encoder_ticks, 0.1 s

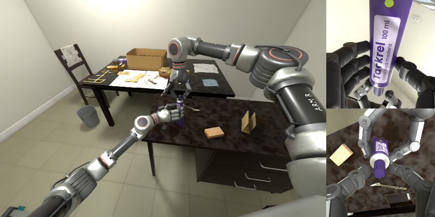R joints 106 28 -103 66 -74 99 162, 618 -197 1007, -12 -7 -99, 56 82 -13, 27, tips 0 -24 145, 23 94 137, 0 21 147, -23 89 139. L joints 39 6 -56 78 -75 16 29, 604 -198 939, 39 -92 2, 91 38 -15, 34, tips 0 29 145, 23 -23 146, 0 -23 146, -23 -23 147. Torso joints 623. Base. Camera 133 -16 1361, 74 -14 -66, -18 -98 0
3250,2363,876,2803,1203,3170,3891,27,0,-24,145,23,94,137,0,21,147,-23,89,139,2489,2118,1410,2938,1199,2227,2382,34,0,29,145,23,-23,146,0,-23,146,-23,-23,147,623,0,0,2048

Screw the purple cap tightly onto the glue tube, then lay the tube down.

3249,2367,879,2809,1201,3167,3872,28,0,-24,145,23,98,134,0,22,147,-23,101,130,2489,2118,1410,2938,1198,2226,2383,19,0,18,142,23,-16,145,0,-18,146,-23,-19,145,623,0,0,2048
